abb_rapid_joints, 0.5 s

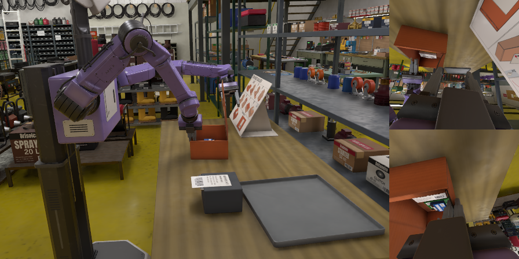R joints 137 3 31 109 17 -23 112, 455 28 70, 7 50 -87, -99 13 -1, 6. L joints 104 37 60 49 8 -91 111, 656 227 168, 5 -74 -67, 99 -3 10, 56. Torso joints 680. Base. Camera 427 -1260 486, 3 96 -28, 100 -4 -3
T_ROB_R: MoveAbsJ [137.4,3.5,31.1,109.1,17.0,-22.7,112.0], vmax, fine, tool0;
T_ROB_R: g_MoveTo 5.9;
T_ROB_L: MoveAbsJ [104.4,36.6,60.0,48.9,8.1,-91.2,111.3], vmax, fine, tool0;
T_ROB_L: g_MoveTo 55.8;
Set_torso [680.0];
Set_base [0.0,0.0,0.0];

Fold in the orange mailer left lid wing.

T_ROB_R: MoveAbsJ [136.2,3.5,31.0,108.6,16.8,-22.5,111.5], vmax, fine, tool0;
T_ROB_R: g_MoveTo 0.0;
T_ROB_L: MoveAbsJ [97.6,39.2,65.6,54.4,22.0,-96.5,110.0], vmax, fine, tool0;
T_ROB_L: g_MoveTo 56.2;
Set_torso [679.2];
